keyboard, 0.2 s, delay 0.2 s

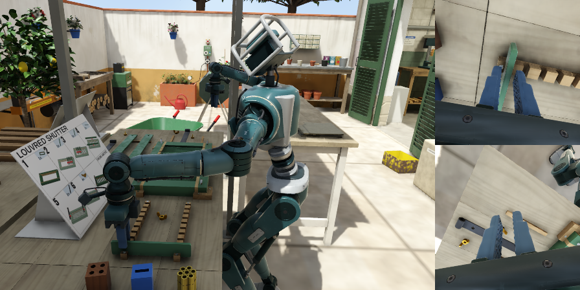R -7 383 1738, 0 100 0, 69 0 -72, 16. L -232 518 681, 1 100 -1, 2 1 100, 18. Base. Camera 569, 1 34 94, 100 -3 0

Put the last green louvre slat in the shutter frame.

L> x18
